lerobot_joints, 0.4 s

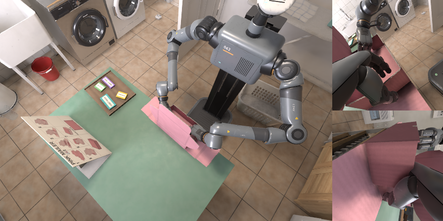R joints -9 50 -27 119 48 -27 -72, 503 -205 23, 72 -5 -69, 8 100 1, 0, tips 14 38 122, 24 51 125, 6 53 124, -13 53 121. L joints 44 50 -61 108 91 -60 -42, 451 38 63, -10 1 -99, 14 99 -1, 46, tips 17 -15 123, 26 -78 125, 6 -78 124, -15 -78 121. Torso joints 757. Base. Camera 834 98 1124, -33 -26 -91, -61 79 -1
{"right_j1.pos": -9.1, "right_j2.pos": 50.1, "right_j3.pos": -27.4, "right_j4.pos": 118.7, "right_j5.pos": 47.7, "right_j6.pos": -26.8, "right_j7.pos": -71.8, "right_grip.pos": 0, "right_thumb_x.pos": 14.0, "right_thumb_y.pos": 38.5, "right_thumb_z.pos": 122.2, "right_index_x.pos": 23.9, "right_index_y.pos": 51.5, "right_index_z.pos": 125.0, "right_middle_x.pos": 5.6, "right_middle_y.pos": 52.7, "right_middle_z.pos": 123.9, "right_ring_x.pos": -13.1, "right_ring_y.pos": 52.9, "right_ring_z.pos": 120.5, "left_j1.pos": 44.4, "left_j2.pos": 49.7, "left_j3.pos": -60.5, "left_j4.pos": 108.2, "left_j5.pos": 91.3, "left_j6.pos": -59.9, "left_j7.pos": -42.2, "left_grip.pos": 48, "left_thumb_x.pos": 16.7, "left_thumb_y.pos": -15.3, "left_thumb_z.pos": 123.4, "left_index_x.pos": 26.4, "left_index_y.pos": -77.8, "left_index_z.pos": 124.7, "left_middle_x.pos": 5.6, "left_middle_y.pos": -77.8, "left_middle_z.pos": 124.4, "left_ring_x.pos": -15.4, "left_ring_y.pos": -78.0, "left_ring_z.pos": 121.2, "t1.pos": 757.3, "forward.pos": 0.0, "left.pos": 0.0, "turn_left.pos": 0.0}

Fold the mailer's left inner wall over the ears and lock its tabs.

{"right_j1.pos": -9.5, "right_j2.pos": 49.4, "right_j3.pos": -28.2, "right_j4.pos": 117.3, "right_j5.pos": 47.1, "right_j6.pos": -24.9, "right_j7.pos": -73.4, "right_grip.pos": 0, "right_thumb_x.pos": 20.5, "right_thumb_y.pos": 65.6, "right_thumb_z.pos": 109.9, "right_index_x.pos": 22.4, "right_index_y.pos": 33.6, "right_index_z.pos": 116.8, "right_middle_x.pos": 5.6, "right_middle_y.pos": 46.3, "right_middle_z.pos": 120.6, "right_ring_x.pos": -13.1, "right_ring_y.pos": 50.9, "right_ring_z.pos": 119.9, "left_j1.pos": 45.7, "left_j2.pos": 54.8, "left_j3.pos": -57.7, "left_j4.pos": 120.5, "left_j5.pos": 79.4, "left_j6.pos": -54.9, "left_j7.pos": -28.2, "left_grip.pos": 48, "left_thumb_x.pos": 16.3, "left_thumb_y.pos": -15.2, "left_thumb_z.pos": 123.4, "left_index_x.pos": 26.6, "left_index_y.pos": -78.1, "left_index_z.pos": 124.7, "left_middle_x.pos": 5.6, "left_middle_y.pos": -77.6, "left_middle_z.pos": 124.4, "left_ring_x.pos": -15.6, "left_ring_y.pos": -77.8, "left_ring_z.pos": 121.2, "t1.pos": 756.6, "forward.pos": 0.0, "left.pos": 0.0, "turn_left.pos": 0.0}
